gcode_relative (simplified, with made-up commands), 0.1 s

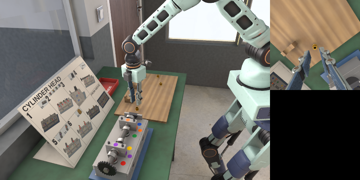R 554 -42 79, 0 0 -100, -74 67 0, 27. Base. Camera 532 778 688, 2 -83 -56, -100 1 -6

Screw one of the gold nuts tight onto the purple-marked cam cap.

G91 G1 X0.1 Y-0.7 Z-0.9
